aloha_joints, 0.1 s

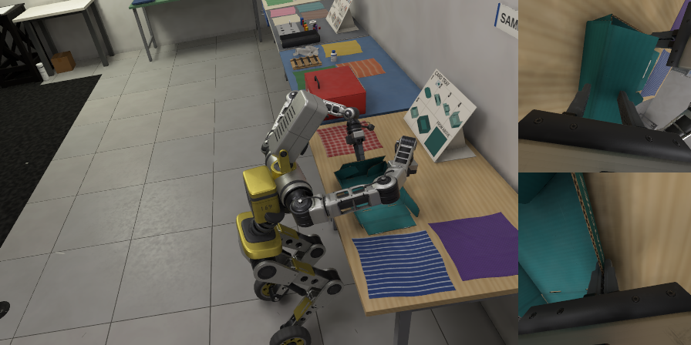R joints 101 16 -97 67 -72 95 -33, 505 -69 837, -14 2 -99, 99 -10 -14, 2. L joints 120 50 -113 106 -42 60 36, 413 99 896, -6 -62 -78, -7 -78 62, 48. Torso joints 227. Base. Camera -216 -1299 2006, 9 80 -59, 96 -23 -15
[2.089, 0.881, -1.974, 1.853, -0.733, 1.040, 0.636, 0.44, 1.769, 0.272, -1.696, 1.168, -1.250, 1.656, -0.579, 0.02, 0.227, 0.000, 0.000, 0.000]

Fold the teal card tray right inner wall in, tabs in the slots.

[2.081, 0.854, -1.985, 1.859, -0.755, 1.016, 0.657, 0.49, 1.779, 0.308, -1.702, 1.263, -1.292, 1.595, -0.520, 0.00, 0.227, 0.000, 0.000, 0.000]
